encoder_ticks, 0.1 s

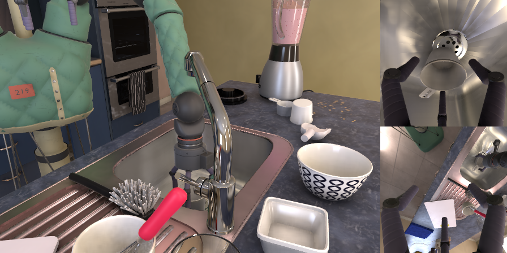R joints -29 24 22 84 -20 61 41, 495 32 1223, 0 0 -100, 0 100 0, 102. L joints 21 68 22 52 -29 27 -6, 628 293 788, 13 -6 -99, 15 99 -4, 102. Torso joints 402. Camera 1181 -20 1277, -80 45 -41, 50 87 -1
1720,2321,2304,3008,1818,2739,2510,102,2283,2825,2296,2645,1718,2357,1983,102,402

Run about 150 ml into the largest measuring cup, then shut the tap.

1722,2317,2301,3009,1818,2744,2495,102,2258,2703,2416,2681,1509,2294,2178,102,402
